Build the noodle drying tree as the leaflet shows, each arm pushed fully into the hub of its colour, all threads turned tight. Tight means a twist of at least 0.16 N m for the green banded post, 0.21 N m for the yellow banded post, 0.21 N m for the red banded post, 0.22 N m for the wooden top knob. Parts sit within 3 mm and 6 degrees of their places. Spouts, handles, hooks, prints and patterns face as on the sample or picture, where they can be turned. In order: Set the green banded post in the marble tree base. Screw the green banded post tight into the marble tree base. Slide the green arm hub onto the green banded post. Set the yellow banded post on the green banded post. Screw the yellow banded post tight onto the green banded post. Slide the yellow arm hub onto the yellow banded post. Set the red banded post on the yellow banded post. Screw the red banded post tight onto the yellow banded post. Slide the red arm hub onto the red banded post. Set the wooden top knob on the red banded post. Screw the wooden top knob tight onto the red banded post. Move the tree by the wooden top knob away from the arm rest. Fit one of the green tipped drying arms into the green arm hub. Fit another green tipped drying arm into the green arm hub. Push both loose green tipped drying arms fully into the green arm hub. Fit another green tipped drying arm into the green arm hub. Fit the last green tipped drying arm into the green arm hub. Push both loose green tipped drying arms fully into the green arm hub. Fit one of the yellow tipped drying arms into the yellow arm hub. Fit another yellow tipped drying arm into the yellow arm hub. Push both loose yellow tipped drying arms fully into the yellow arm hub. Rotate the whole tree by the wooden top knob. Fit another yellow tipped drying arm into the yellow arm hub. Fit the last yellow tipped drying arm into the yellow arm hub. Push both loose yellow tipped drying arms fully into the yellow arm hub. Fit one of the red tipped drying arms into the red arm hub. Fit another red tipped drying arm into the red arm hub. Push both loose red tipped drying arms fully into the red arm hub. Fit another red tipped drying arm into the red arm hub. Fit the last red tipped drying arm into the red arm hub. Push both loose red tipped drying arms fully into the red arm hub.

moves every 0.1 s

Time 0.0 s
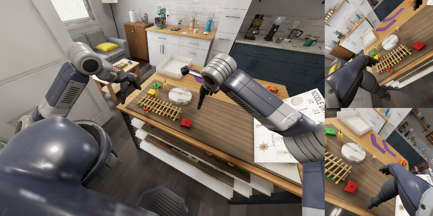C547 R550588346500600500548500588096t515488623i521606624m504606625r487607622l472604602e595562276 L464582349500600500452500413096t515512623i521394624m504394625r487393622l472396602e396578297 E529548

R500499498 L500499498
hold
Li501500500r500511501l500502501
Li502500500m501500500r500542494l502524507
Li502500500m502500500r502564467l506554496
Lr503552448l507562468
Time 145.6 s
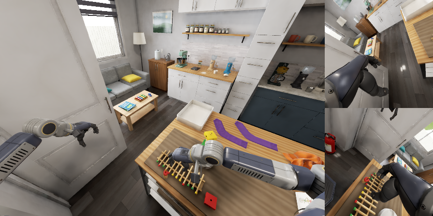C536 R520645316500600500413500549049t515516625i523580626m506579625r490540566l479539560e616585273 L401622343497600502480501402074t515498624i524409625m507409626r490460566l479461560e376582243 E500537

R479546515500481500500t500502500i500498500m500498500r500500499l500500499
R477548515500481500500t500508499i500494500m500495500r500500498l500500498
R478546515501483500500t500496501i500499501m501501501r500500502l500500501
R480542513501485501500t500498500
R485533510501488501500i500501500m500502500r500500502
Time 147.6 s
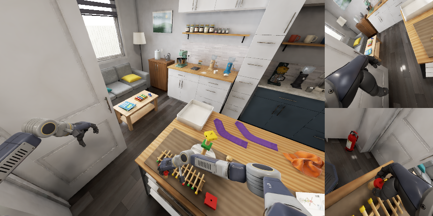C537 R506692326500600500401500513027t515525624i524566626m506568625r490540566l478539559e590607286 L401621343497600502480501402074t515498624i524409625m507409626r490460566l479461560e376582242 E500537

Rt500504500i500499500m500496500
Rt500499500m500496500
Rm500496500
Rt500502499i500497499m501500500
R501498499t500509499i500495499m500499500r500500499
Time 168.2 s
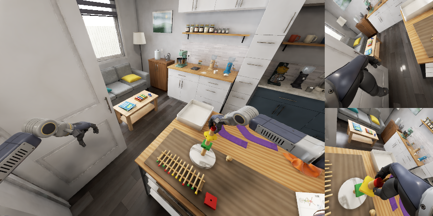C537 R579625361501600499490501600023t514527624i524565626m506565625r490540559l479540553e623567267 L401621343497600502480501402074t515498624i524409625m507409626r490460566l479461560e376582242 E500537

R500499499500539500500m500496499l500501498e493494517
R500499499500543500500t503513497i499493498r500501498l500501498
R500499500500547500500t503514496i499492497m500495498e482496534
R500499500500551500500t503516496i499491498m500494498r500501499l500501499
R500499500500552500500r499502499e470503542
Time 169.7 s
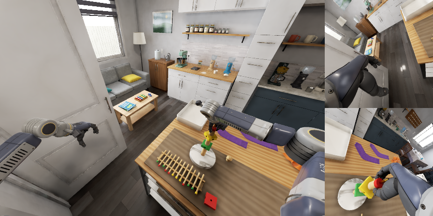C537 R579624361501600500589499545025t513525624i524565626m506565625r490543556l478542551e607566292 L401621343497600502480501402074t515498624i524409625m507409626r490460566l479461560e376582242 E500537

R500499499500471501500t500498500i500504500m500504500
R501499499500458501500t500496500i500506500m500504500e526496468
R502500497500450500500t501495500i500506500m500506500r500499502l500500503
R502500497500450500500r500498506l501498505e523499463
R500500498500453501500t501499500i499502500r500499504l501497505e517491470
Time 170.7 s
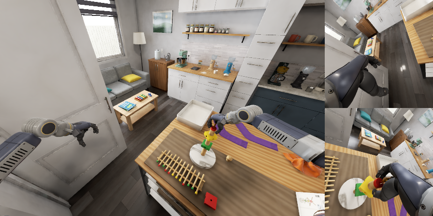C537 R579624361500600499458501591038t514521624i523573626m506573625r491539564l478539559e623567267 L401621343497600502480501402074t515498624i524409625m507409626r490460566l479461560e376582242 E500537

R501499498500463500500
R500500499500461500500e487527518
R499500499500454500500
R500501499500448500500
R500500499501445500500
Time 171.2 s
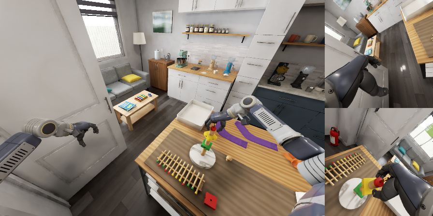C536 R579624361500600499407500538038t515521624i523573626m506573625r490540566l478539560e614578279 L400621343497600502480501402074t515498624i524409625m507409626r490460566l479461560e376582242 E500537

R499500499500447500500e462484550
R499499498500456499500
R501497498501469499500t500505500i500495500m500496500
hold
R501499497500498499500t500505500i500494500m500496500
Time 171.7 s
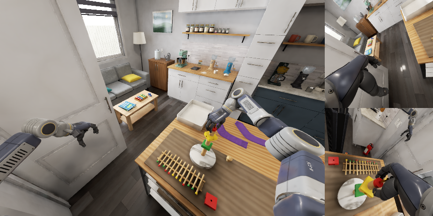C537 R579624361500600500404500471030t515525624i523569626m506570625r490540566l478539560e600572296 L401622343497600502480501402074t515498624i524409625m507409626r490460566l479461560e376582241 E500537

R502500498500503499500t500504500i500494500m500496500
R502500499500507500500t500504500i500494500m500496500
R501500499500517500500t500499500i500499500m500496501e515503486
R500500499500530500500m500499500
R501500498500543500500t501506498i499495498m500499499
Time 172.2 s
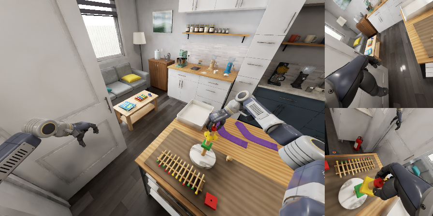C537 R579624361501600500400501505026t514525625i524567626m506566625r490540566l478539560e607574289 L401622343497600502480501402074t515498624i524409625m507409626r490460566l479461560e376582242 E500537

R502500498500551500500t502513497i499492498m500496498r500501498l501500498e533510454
R501499498501552500500t502518495i499490497m500494497r500500497
R501499498501550500500t502516496i499490497l501500497e521496465
R500499499501545501500t502514496i498489497r500500497
R500499499501540500500m500494498r500500497l501500498
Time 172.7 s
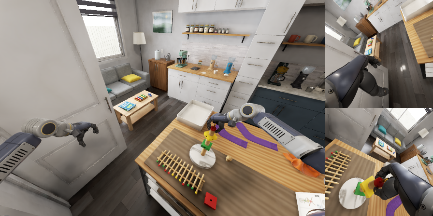C537 R579625361500600499443501582022t513528624i524565625m506566624r490540562l479539557e621575269 L401621343497600502480501402074t515498624i524409625m507409626r490460566l479461560e376582242 E500537

R500499499501537500500t503512498i498491498m500495499l501500498
R500499499500537500500t503510498m500496499r500500497l500500498
R500499499500537500500i499492498l500500498
R500499499500538500500t503511497r500501497l500500498
R500499499500541500500t503510498l500501498
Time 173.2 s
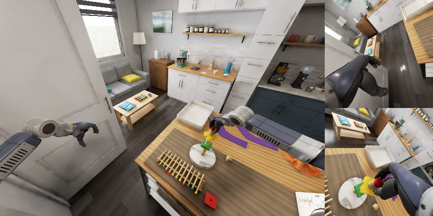C537 R579624361500600499510501599023t514528624i525565626m506566625r490540558l479540553e622567269 L401621343497600502480501402074t515498624i524409625m507409626r490460566l479461560e376582242 E500537

R500499500501545500500t503512497r500501498l500501498
R500499500501549500500t503514496i498491497m500495498r500501499e481501534
R501499500500553500500t503515496i498490497m500494498r500501499l500501499
R501499500500550500500t504515496r500501499l500501499e470501541
R500499499500541499500t504516496r500501499
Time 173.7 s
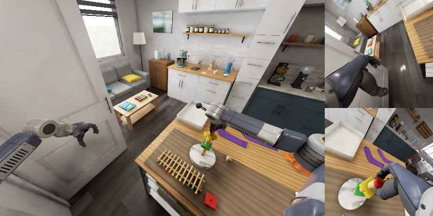C537 R579624361500600500584500554022t514527624i524564625m506565625r490542556l478541551e611568287 L401622343497600502480501402074t515498624i524409625m507409626r490460566l479461560e376582242 E500537

R501499499500527499500r499502499
R501499499500512500500
hold
hold
hold
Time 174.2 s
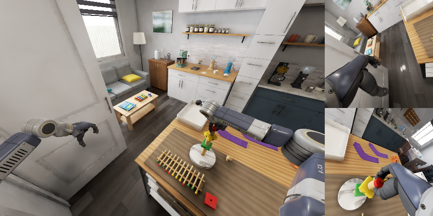C537 R579624361500600500592499539022t514527624i524565626m506565625r489543556l478542551e606569292 L401621343497600502480501402074t515498624i524409625m507409626r490460566l479461560e376582242 E500537

R501499500500499500500t502508498i499495499m500498499
R501499500500495500500t499500500i500499500m500501500
R501499499500485500500t500499500i500502500m500502500
R501500499500473500500t500498500i500503500m500503500e517494482
R501500498499460501500t500497500i500504500m500504500
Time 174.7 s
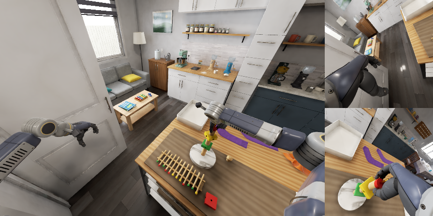C537 R579624361501600500576500565028t514524625i524567626m506567625r489543556l478542551e611567287 L401621343497600502480501402074t515498624i524409625m507409626r490460566l479461560e376582242 E500537

R501500498499450501500t500495500i500507500m500506500r500499502l500499501e529497460
R501499498500449501500t501496500r501496504l500500503
R501499497501452500500r500499505l500499503e517494469
R500500498501456501500t501500500i499501500r500499503l501498505
R500499499500461501500r500501505l501499503
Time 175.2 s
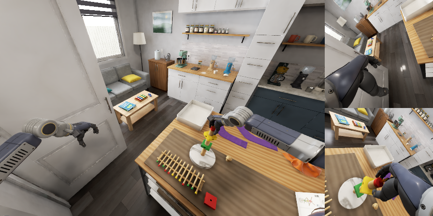C536 R579625361501600499505501600038t514520625i524573626m506573625r490541560l478540555e621566270 L400622343497600502480502402074t515498624i524409625m507409626r490460566l479461560e376582242 E500537

R500500500500463501500l500500503
R500499500501463501500l500500502
R501499499501463500500r500500502e497517503
R501500498500463500500l501500501
R500500498500460500500r500499501l501500501e490510519
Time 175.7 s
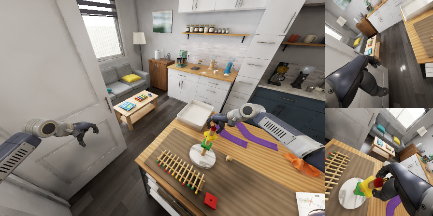C537 R579624361500600499434501575037t515521625i523573626m506573625r490541565l478540558e621573269 L401621343497600502480501402074t515498624i524409625m507409626r490460566l479461560e376582242 E500537

R500499499500455500500r500499501
R500499499500451500500e478502537
R499500499500448500500l500499501
R499499499501447500500
R499499499500455500500e460488544
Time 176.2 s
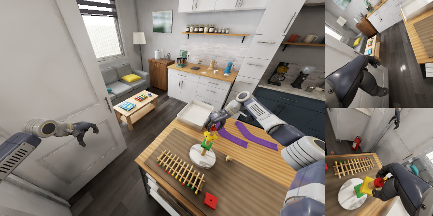C537 R578624361499600500400499491037t515521625i523573626m506573625r490540566l479539560e608573289 L401621343497600502480501402074t515498624i524409625m507409626r490460566l479461560e376582242 E500537

R500499498500468499500t500506500i500494500m500496501
R501499498500484499500
R502499497500497499500i500494500m500495500
R502499497500503499500t500505500i500494500m500494500
R501500498500507500500t501500500i500494500m500494500
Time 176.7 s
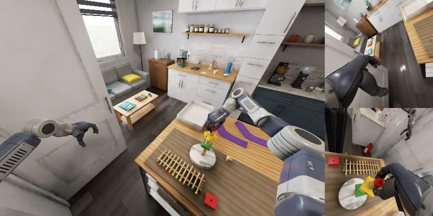C537 R579624361500600500404500474025t514526625i524566626m506567626r490540566l479539560e601570297 L401621343497600502480501402074t515498624i524409625m507409626r490460566l479461560e376582242 E500537

R501500499500516500500i500499500m500495500
R501500499500528500500t501506499i500496499m500498499e525506474
R502501499501542500500t501513497i499494498m500497498r500500498l500501498
R502500498501551500500t502519495i499491497m499494497r500500497l501500497e536507452
R502499498501553500500i498491497l501501497
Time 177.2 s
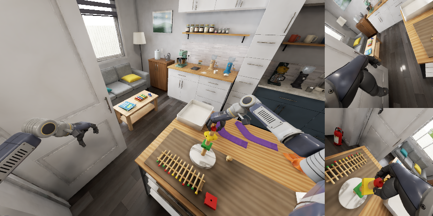C537 R579624361501600500409501542022t514528624i524566626m506565625r490540564l479539557e615574280 L401621343497600502480501402074t515498624i524409625m507409626r490460566l479461560e376582242 E500537

R501499498501550500500i498490497r500500497l501501497e522489465
R500499499501544501500t503515496m500493497r500500497e516478474
R500499499501539501500l500500498
R500499499500536500500r500500497l500500498
R500499499500534500500
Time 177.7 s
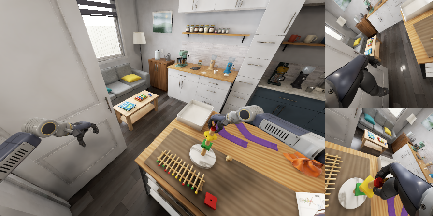C537 R579624361501600499464501593022t514528624i524566626m506565625r490540560l479540554e623563268 L401621343497600502480501402074t515498624i524409625m507409626r490460566l479461560e376582242 E500537

R500500499500534500500r500501497l500501498e499493504
R500499499500534500500e497511506 Le500500501
R500499499501537500500
R500500499500541500500r500501498l500501498
R500500499500546500500
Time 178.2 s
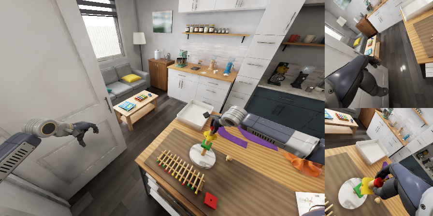C536 R579624361500600499533501594022t514528624i524566626m506565625r490541557l478541551e620563273 L401621343497600502480501402074t515498624i524409625m507409626r490460566l479461560e376582242 E500537

R500500500500551500500e476500540
R500499500500553500500r499502499
R501499500500546499500
R501499500500536499500e475504528
R501499499500521499500
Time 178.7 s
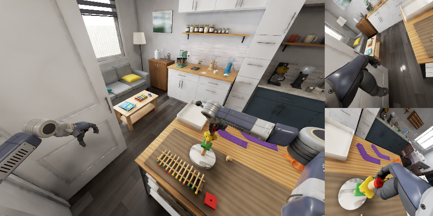C537 R579625361500600500591500541022t513527624i524565626m506565625r490543556l478542551e608566291 L401622343497600502480501402074t515498624i524409625m507409626r490460566l479461560e376583242 E500537

hold
hold
hold
R501499499499499501500t503512497i499494498m500496498
R501499499499496501500t501504499i500498499m500499499
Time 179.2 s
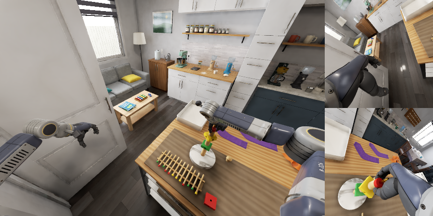C537 R579626361500600500592500540023t513527624i524565626m506565625r490543556l478542551e606566292 L401623343497600502480501402074t515498624i524409625m507409626r490460566l479461560e376583242 E500537

R501500499500485500500t500499500i500501500m500501500
R501500499500473500500t500498500i500502500m500502500
R501500499500460500500t500497500i500503500m500503500e525494470
R501500498500450500500t499497500i500504500m500504500
R501499497500450500500t500495500i500506500m500506500r500499502l500499501e523497464
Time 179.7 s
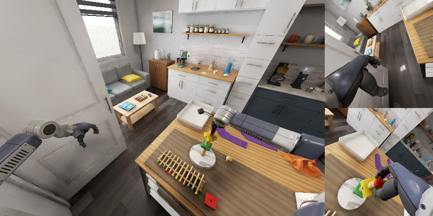C537 R579626361501600499546500589031t513523625i524569625m506569625r490543556l478542551e617564279 L401623343497600502480501402074t515498624i524409625m507409626r490460566l479461560e376583242 E500537

R501499498500454501500t501497500r500498506l501498505e518491469
R500499499500458501500r500498504l500498504
R500499500501462501500r500497504l501499506e508500483
R500499500501465501500r500499505
R501500499500466500500l501500504
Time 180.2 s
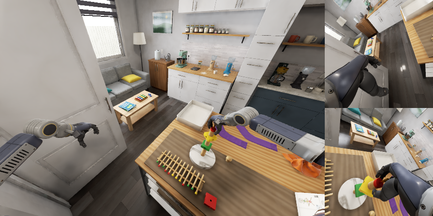C537 R579626361500600500480500598037t514520625i524573625m506573625r490540562l479539557e623563268 L401623343497600502480501402074t515498624i524409625m507409626r490460566l479461560e376583242 E500537

R500500498500465500500l500500502
R501499498500464500500r500500502
R500499499500462500500r500500501e489532514
R500500499500457500500
R500501498500452500500
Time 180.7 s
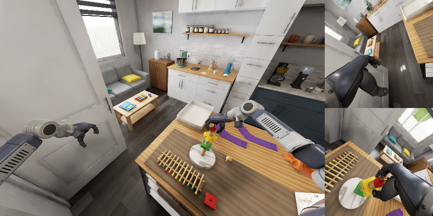C536 R579626361500600499415501553038t514520625i524573625m506573625r490540566l478539559e618577273 L400623343497600502480501402074t515498624i524409625m507409626r490460566l479461560e376583242 E500537

R500500499500447500500
R499500499500445500500e463489552
R499499499500452500500
R500498499500463499500t501503500i500497500m500498501e464484536
R501498498500480499500t501506500i500495500m500496501
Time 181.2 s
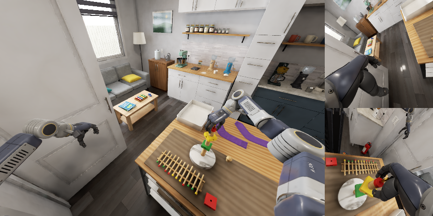C537 R579625361500600500404500473035t515522625i524571625m506572625r490540566l478539559e601572295 L401622343497600502480501402074t515498624i524409625m507409626r490460566l479461560e376582241 E500537

Ri500495500m500495500
R502500497500502499500t500505500i500494500m500494500
R502500497501504500500t500505500i500494500m500494500
R501500498500513500500t500502500i500494500m500495500
R501500499500525500500t500502499i499498499m500498499
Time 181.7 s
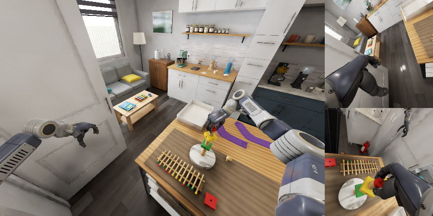C537 R579625361500600500402500480024t514526625i524565626m506566626r490540566l478539559e603572294 L401622343497600502480501402074t515498624i524409625m507409626r490460566l479461560e376583242 E500537

R501500499500538499500t501509498i499496499m500496498r500501499l501500499e531508465
R502500498500549499500t502515496i498494498m500494497r500500497l501500497
R502500498501552500500t503517495i499491497m500493497e531505453
R501499498501551501500t503517495i499490497m500492497r500500497
R500499499501547501500t503516496r500500497l501500498
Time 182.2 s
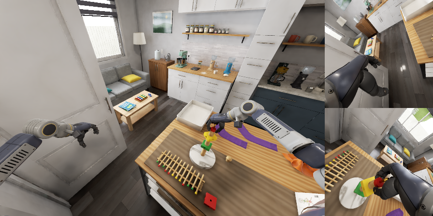C537 R579626361500600499426501568022t514529624i525566625m506565625r490540562l479539556e619576273 L400623343497600502480501402074t515498624i524409625m507409626r490460566l479461560e376583242 E500537

R500499499501541500500t503515496l501500498e512485480
R500499499501537500500r500500497l500500498
R500499499501536500500l500500498
R500499499500536500500r500501497l500500498e500488503
R500499499500537500500
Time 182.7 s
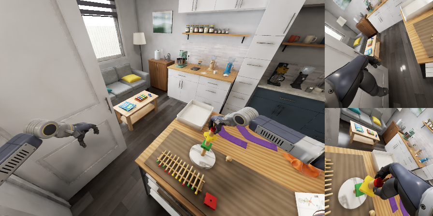C537 R579626361501600499487501599022t515528624i525565625m506565625r490540558l479540553e623568267 L401623343497600502480501402074t515498624i524409625m507409626r490460566l479461560e376583242 E500537

R500499499500538500500r500501498l500501498
R500499499501542500500e490496522
R500499499501546500500
R500499500500550500500r500501499l500501499e476501540
R500499500500553500500
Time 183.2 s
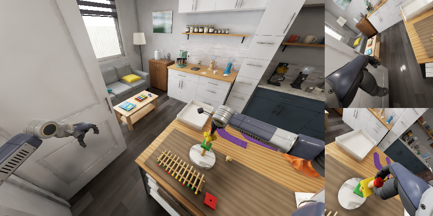C536 R579626361500600500566500575022t515528624i525565625m506565625r490541557l478541551e616566280 L401622343497600502480501402074t515498624i524409625m507409626r490460566l479461560e376583242 E500537

R500499500500547500500e471504537
R501499500500536500500t504517495r499502499
R501499499500521500500
hold
hold
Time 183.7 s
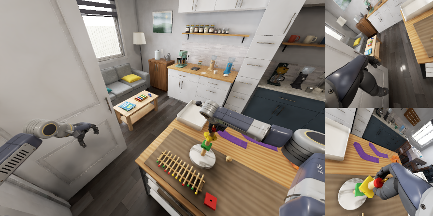C537 R579626361500600500592500539022t514528624i525565625m506564625r490543556l478541551e607569292 L401623343497600502480501402074t515498624i524409625m507409626r490460566l479461560e376583242 E500537

R501499499500499500500t504514497i498493498m500494498
R501499500500495500500t501505499i499497499m500498499
R501499500500485500500t500499500i500501500m500501500e508496492
R501499500500473500500t499498500i501502500m500502500
R501500499499459500500t499498500i501504500m500504500e525494470
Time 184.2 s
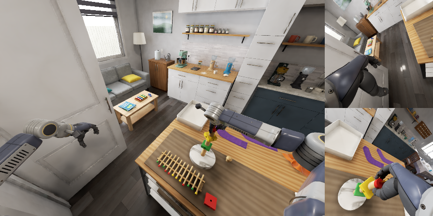C537 R579626361500600500576500565027t515525625i525566625m506566625r490543556l478541551e611567287 L401623343497600502480501402074t515498624i524409625m507409626r490460566l479461560e376583242 E500537

R501500498499450501500t499497500i500505500m500504500
R501500497500450501500t500495500i499506500m500506500r500499502l500499501e525497461
R501500497501453501500r500498506l501498505e519491467
R500499498501456501500t501498500r500498504l500499504
R500499500500461500500r500499507l500500505
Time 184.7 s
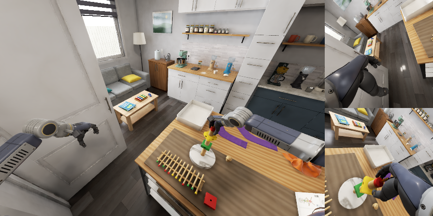C536 R579625361501600500497500600038t515520625i524573625m506573625r490541560l478540555e622564270 L401622343497600502480502402074t515498624i524409625m507409626r490460566l479461560e376583242 E500537

R500499500500464501500r500499505l501499504e503507492
R500499499500465501500t500501500r500499505l501499504
R501499499501464500500r500500502
R501500498501464500500r500500501
R500499499500462500500e487531517
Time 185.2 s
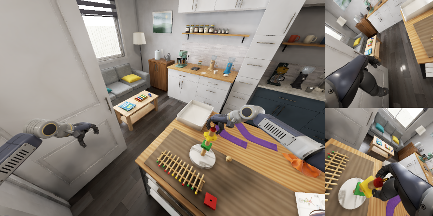C537 R579626361500600500436500577037t515521625i524573625m506573625r490540566l479539559e621572268 L401623343497600502480501402074t515498624i524409625m507409626r490460566l479461560e376583242 E500537

R500500499500456500500
R500501498500450500500
R500500499500446499500
R499500499500446499500e463484553
R499499499500455500500
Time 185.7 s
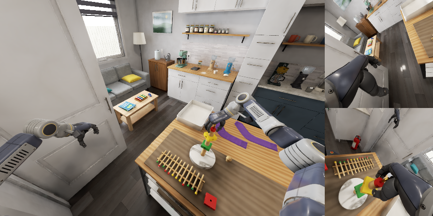C537 R579626361500600500400500501037t515521625i524573625m506573625r490540566l479539559e608576289 L401623343497600502480501402074t515498624i524409625m507409626r490460566l479461560e376583242 E500537

R500498498500466500500t500505500i500496500m500496500
R501498497500482499500t500506500i500495500m500495500
R501499498500497499500t500506500i500495500m500495500
R502500498500503500500t500505500i500495500m500495500
R502500498500505500500t500501500i500495500m500495500e503498498
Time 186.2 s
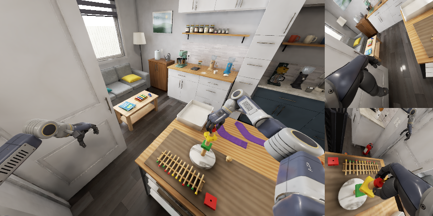C537 R579626361500600500404499473025t515526625i524567626m506567625r490540566l479539559e600573297 L401623343497600502480502402074t515498624i524409625m507409626r490460566l479461560e376583242 E500537

R501500498500515499500i500497500m500495500e515500487
R501500498500527499500t501506498i499498499m500498499
R501500498501541500500t501513497i499496499m500496498r500500498l500500498
R502499499501551500500t502518495i499493498m500494497r500500497l501500497e535510453
R502499498501552500500
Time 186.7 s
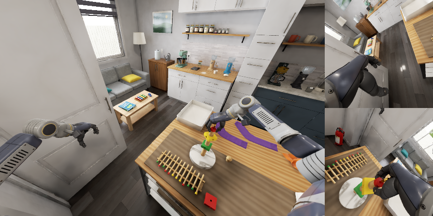C537 R579626361501600499408501540023t514529624i525566626m507566625r490540564l479539557e614576280 L401622343497600502480501402074t515498624i524409625m507409626r490460566l479461560e376583242 E500537

R500499498501550501500i498491498m499492497r500500497l501501497
R500499499501545501500r500500497e516491472
R500499500501540500500l500501498
R500499500500537500500m500492497r500500497l500500498
R500499499500536500500e503487497
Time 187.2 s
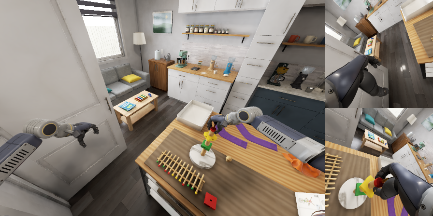C536 R579626361501600499464501593022t514528624i524566626m506565625r490540560l479540554e622571267 L401623343497600502480501402074t515498624i524409625m507409626r490460566l479461560e376583242 E500537

R500499499500536500500r500501497l500501498
R500499499500536500500
R500499499500539500500
R500499499500543500500r500501498l500501499
R501499500501547500500e483500532
